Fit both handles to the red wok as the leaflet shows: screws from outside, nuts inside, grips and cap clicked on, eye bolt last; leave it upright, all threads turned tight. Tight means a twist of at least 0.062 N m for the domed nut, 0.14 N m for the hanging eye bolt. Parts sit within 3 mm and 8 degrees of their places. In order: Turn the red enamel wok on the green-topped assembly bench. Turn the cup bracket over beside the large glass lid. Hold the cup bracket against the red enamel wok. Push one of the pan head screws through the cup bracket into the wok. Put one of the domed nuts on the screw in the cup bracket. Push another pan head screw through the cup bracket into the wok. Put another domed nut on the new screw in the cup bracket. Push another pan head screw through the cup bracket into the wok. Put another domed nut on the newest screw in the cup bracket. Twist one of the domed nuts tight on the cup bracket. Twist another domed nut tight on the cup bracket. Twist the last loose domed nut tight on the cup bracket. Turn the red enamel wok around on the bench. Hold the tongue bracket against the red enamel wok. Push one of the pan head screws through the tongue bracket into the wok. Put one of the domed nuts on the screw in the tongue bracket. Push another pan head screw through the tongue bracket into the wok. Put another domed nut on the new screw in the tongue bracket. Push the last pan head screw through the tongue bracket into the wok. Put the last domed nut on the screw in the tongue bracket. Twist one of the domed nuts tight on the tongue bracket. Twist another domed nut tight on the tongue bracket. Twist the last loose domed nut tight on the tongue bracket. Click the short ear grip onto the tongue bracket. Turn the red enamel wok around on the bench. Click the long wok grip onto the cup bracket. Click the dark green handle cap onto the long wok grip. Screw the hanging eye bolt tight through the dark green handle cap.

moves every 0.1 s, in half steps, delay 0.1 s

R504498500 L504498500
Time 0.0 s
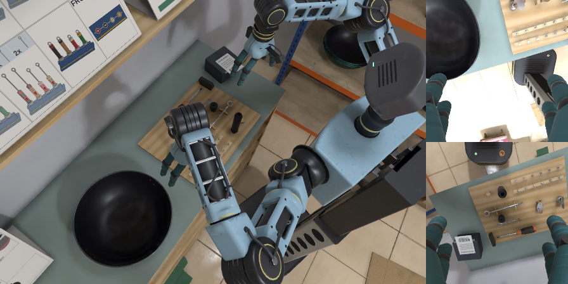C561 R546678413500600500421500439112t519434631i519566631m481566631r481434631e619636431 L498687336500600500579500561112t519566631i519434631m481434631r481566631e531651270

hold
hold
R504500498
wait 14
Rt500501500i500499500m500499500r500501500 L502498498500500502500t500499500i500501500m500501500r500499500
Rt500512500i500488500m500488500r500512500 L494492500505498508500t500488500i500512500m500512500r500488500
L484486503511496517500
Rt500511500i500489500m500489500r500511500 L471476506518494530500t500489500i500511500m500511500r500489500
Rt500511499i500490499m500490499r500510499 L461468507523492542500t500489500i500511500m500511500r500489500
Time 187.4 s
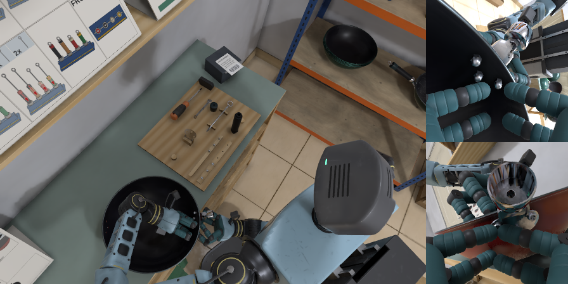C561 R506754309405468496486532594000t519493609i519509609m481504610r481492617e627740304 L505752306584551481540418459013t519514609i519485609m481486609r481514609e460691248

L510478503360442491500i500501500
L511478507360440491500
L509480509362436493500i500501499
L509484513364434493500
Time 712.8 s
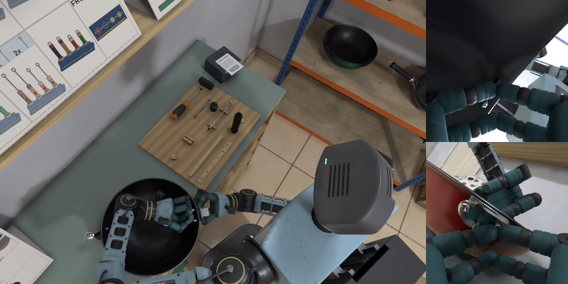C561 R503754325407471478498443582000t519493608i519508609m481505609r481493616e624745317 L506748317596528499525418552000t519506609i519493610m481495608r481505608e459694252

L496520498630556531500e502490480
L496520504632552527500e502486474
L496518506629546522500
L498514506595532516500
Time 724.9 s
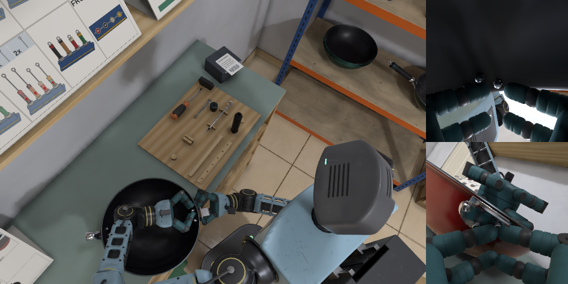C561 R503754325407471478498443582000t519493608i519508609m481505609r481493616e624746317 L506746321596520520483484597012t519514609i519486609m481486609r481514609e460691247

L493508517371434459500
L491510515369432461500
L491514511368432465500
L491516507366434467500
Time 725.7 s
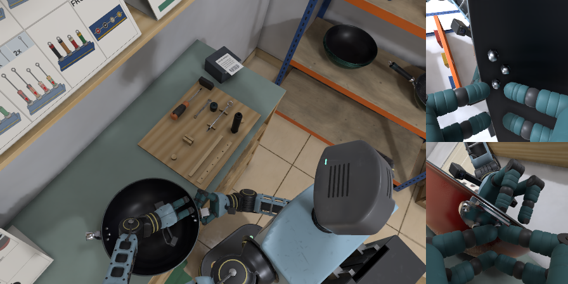C561 R503754325407471478498443582000t519493608i519508609m481505609r481493616e624746317 L502750326578541548460591487012t519514609i519486609m481486609r481514609e463686236

L499518488365444461500e485488531
L501516484367444459500e483486541
L503514482367444457500e482488547
L506510480373446458500
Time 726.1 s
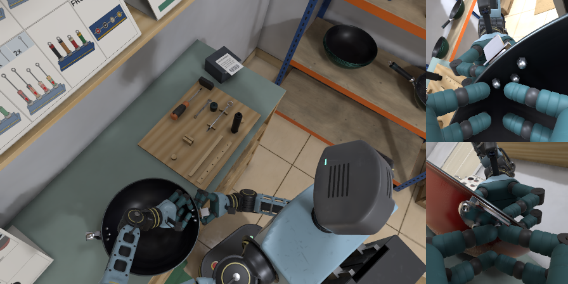C561 R503754325407471478498443582000t519493608i519508609m481505609r481493616e624746317 L501753324575555537488566426012t519514609i519486609m481486609r481514609e462684240

L510504481381450460500
L511502483394454465500e486488547
L509500487426468476500e489482537
L505500492459482487500e494484524
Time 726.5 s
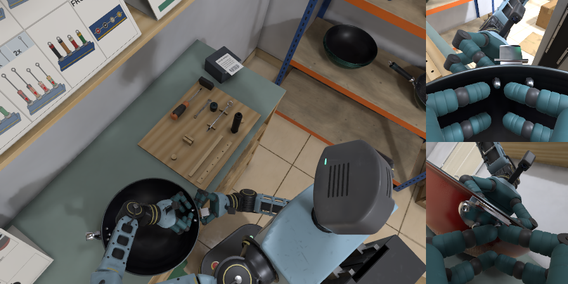C561 R503754325407471478498443582000t519493608i519508609m481505609r481493616e624746317 L502755321581555518526494404012t519514609i519486609m481486609r481514609e459682247

Le497492512
hold
hold
hold
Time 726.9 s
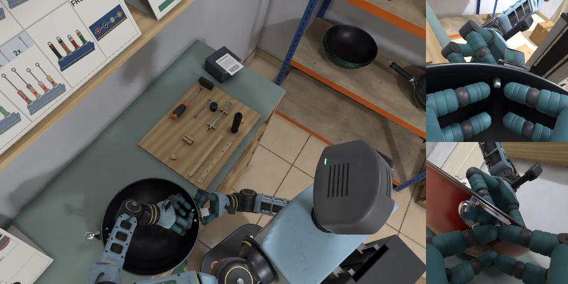C561 R503754325407471478498443582000t519493608i519508609m481505609r481493616e624746317 L503755320583553515532475409012t519514609i519486609m481486609r481514609e458680250

hold
L504498500t500495500i500505500m500505500r500495500
hold
Lt500495500i500505500m500505500r500495500
Lt500495500i500505500m500505500r500495500
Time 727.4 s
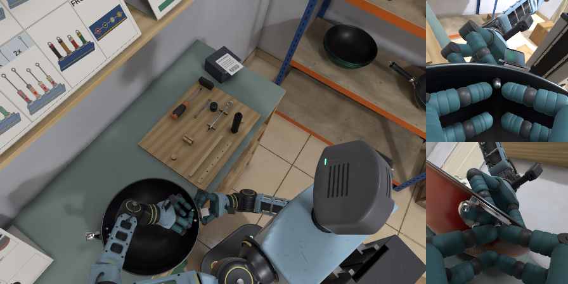C561 R503754325407471478498443582000t519493608i519508609m481505609r481493616e624746317 L503755320583553515532475409008t519512609i519487609m481488609r481512609e458680250

L502498500t500495500i500505500m500505500r500495500
L502498502506504502500t500496500i500505500r500495500
L501498508539518515500t500498498i500504497m500503497r500497497
L501498514578534528500t500498497i500504496e511514467
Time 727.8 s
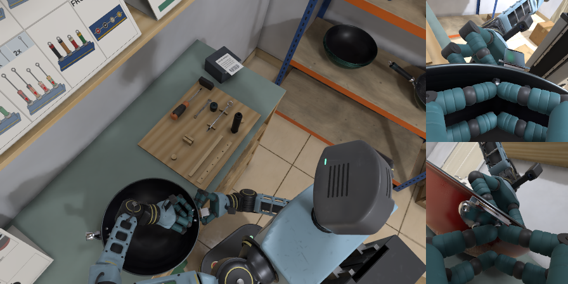C561 R503754325407471478498443582000t519493608i519508609m481505609r481493616e624746317 L503755320583554515532476408000t519507610i519492610m481493610r481507610e458680250

L501496518609548539500i500504495m500504496r500497496e514518451
L498492520623554544500t500497497i500504496
L500490520629554545500t500495497i500506497m500505497r500495497
L501486518631554545500m500506496r500494496
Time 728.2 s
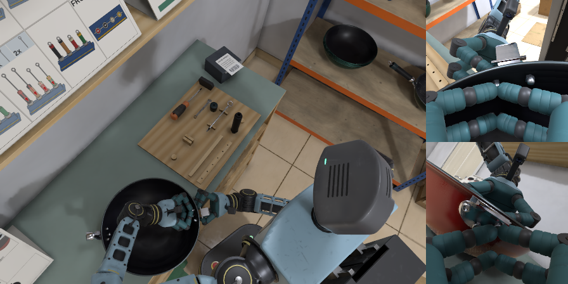C561 R503754325407471478498443582000t519493609i519508609m481505609r481493616e624746317 L502755323578558525511527404000t519507609i519493608m481494608r481506608e460683244

L505482514633554541500t500495497i500507496
L507480511635552539500
L509478507638554535500t500494495i500508494m500507495r500493495
L510478505638556533500
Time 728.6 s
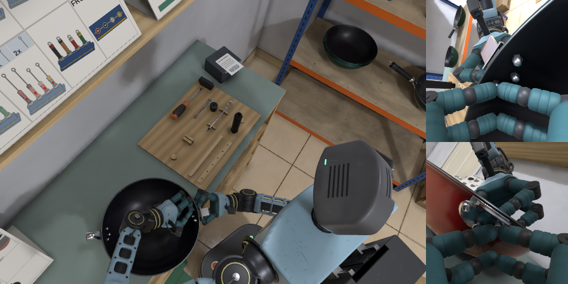C561 R503754325407471478498443582000t519493609i519508609m481505609r481493616e624746317 L502753325575552541478578441000t519507609i519493609m481494608r481506608e463684237

L510478501638558533500t500493495i500509493m500508494r500492494
L512480497636560533500
L513482493636562533500i500510492m500509493r500491493e486520543
L513484487634566535500
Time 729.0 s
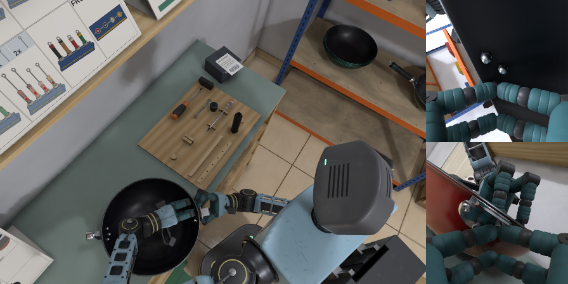C561 R503754325407471478498443582000t519493609i519508609m481505609r481493616e624746317 L504748326583529548454584528000t519507609i519493609m481495608r481505608e462687238

L513486485633566537500t500492494i500512490m500510492r500490492
L514490481631566541500
L512494479629562543500t500492493i500513489m500511491r500489491
L512498477629560543500
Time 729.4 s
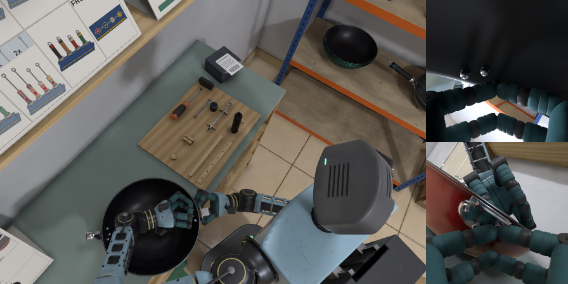C561 R503754325407471478498443582000t519493609i519508609m481505609r481493616e624746317 L505746324593517532464530589000t519506609i519493609m481495608r481505608e460690245

L508502477631560537500t500491493i500514487m500512490r500488490
L504506478632564529500e496512530
L500510480631568523500i500515486m500513489e495514538
L499514484629572522500e495510536
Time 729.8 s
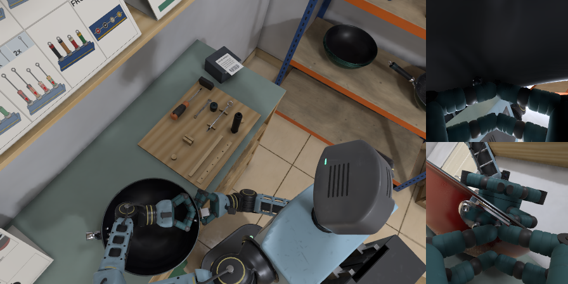C561 R503754324407471478498443582000t519493609i519508609m481505609r481493616e624746317 L507746320597522513498456590000t519506609i519493609m481495608r481505608e460692249

L497516488626568526500e496502522
L497518490628562530500
L496518494628558530500
L496520498630556529500
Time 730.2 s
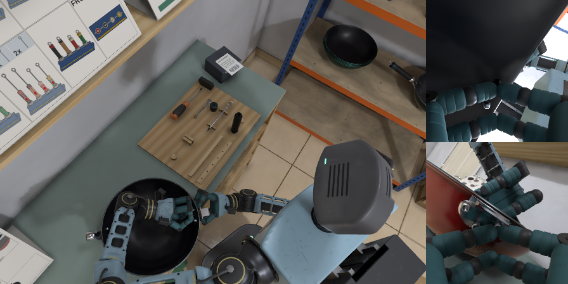C561 R503754325407471478498443582000t519493609i519508609m481505609r481493616e624746317 L506749317594533496533412534000t519506609i519493609m481495608r481505608e459693253

L496520502632552527500
L496518506629546522500
L498514504595532516500
hold
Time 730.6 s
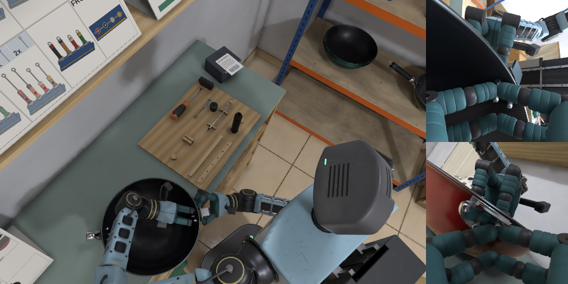C561 R503754325407471478498443582000t519493609i519508609m481505609r481493616e624746317 L504753317587550500545421458000t519507609i519493609m481495608r481505608e460692248

hold
hold
hold
hold
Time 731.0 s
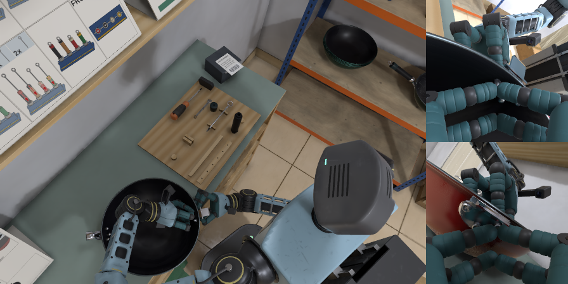C561 R503754324407471478498443582000t519493609i519508609m481505609r481493616e624746317 L504754318585553506544435438000t519507609i519493609m481495608r481505608e461692246

Lt500495496i500508494m500507495r500493495
Lt500499500i500500501m500501500r500501500
Lt500502500i500498500m500498500r500502500
Lt500505500i500495500m500496500r500504500
L504500500t500508500i500492500m500493500r500506500
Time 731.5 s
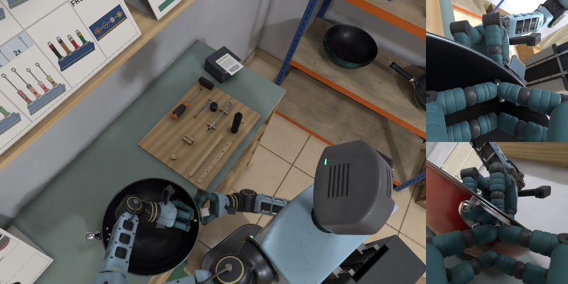C561 R503754324407471478498443582000t519493609i519508609m481505609r481493616e624746317 L504754318585553506544436438000t519507609i519493609m481494609r481507608e461692246

hold
Lt500503500i500497500m500495500
Lm500497500r500502500
hold
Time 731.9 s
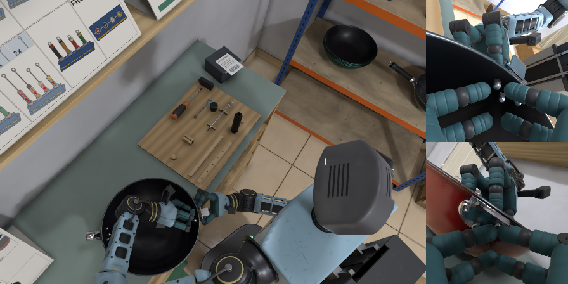C561 R503754325407471478498443582000t519493609i519508609m481505609r481493616e624746317 L504754318585552505544435438013t519514609i519486609m481488609r481512609e461692246

hold
L502496496478494496500
L502488494439482491500
L503482492403468486500e491498535
L506478495379456478500
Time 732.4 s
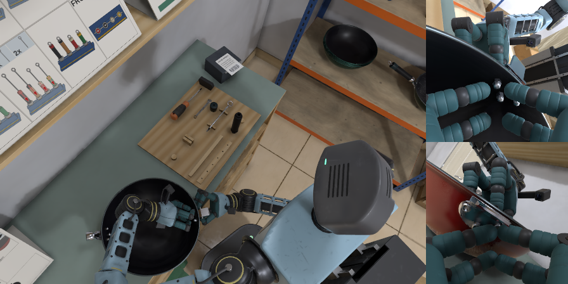C561 R503754325407471478498443582000t519493609i519508609m481505609r481493616e624746317 L504753317586551503545428447012t519514609i519486609m481486609r481513609e460692247

L508478497372450476500
L510478501370448471500
L510480505370444471500
L509480509372438472500
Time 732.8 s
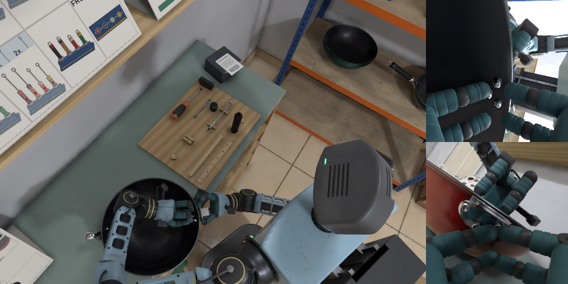C561 R503754325407471478498443582000t519493609i519508609m481505609r481493616e624746317 L505750316591540495540409506012t519514609i519486609m481486609r481513609e459693252

L509482513372432476500
L507484515371430478500
L505488518370432475500
L500492520370436469500e502484478
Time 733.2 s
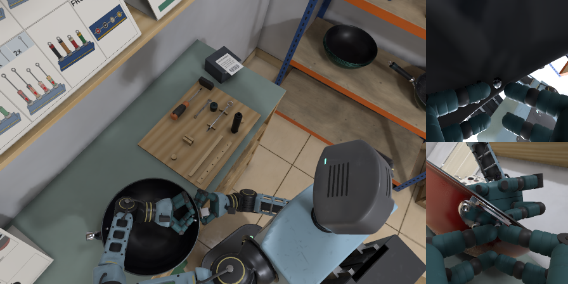C561 R503754325407471478498443582000t519493609i519508609m481505609r481493616e624746317 L506747319597524508508442581012t519514609i519486609m481486609r481513609e460693250

L498496522371440461500
L494500522371440457500
L494504520371438457500
L493506517371434459500
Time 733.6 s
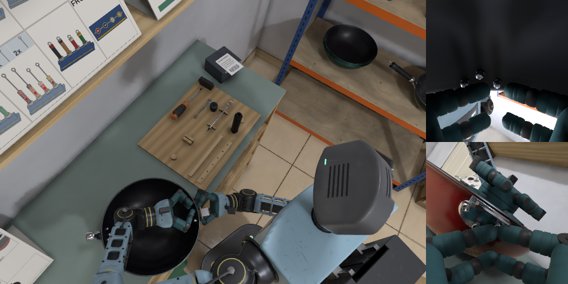C561 R503754325407471478498443582000t519493609i519508609m481505609r481493616e624746317 L505746322595518527471512595012t519514609i519486609m481486609r481513609e460691246

L491510513369432463500
L491514511368432465500
L491518507366434467500
L492518505364436467500
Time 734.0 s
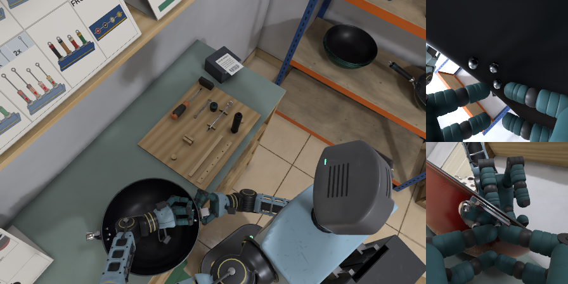C561 R503754325407471478498443582000t519493609i519508609m481505609r481493616e624746317 L504747325585525546453575547012t519514609i519486609m481486609r481513609e462688240

L494518500364440467500
L494518496362442467500
L497518492362444465500e491486515
L497518488365446463500e485486533
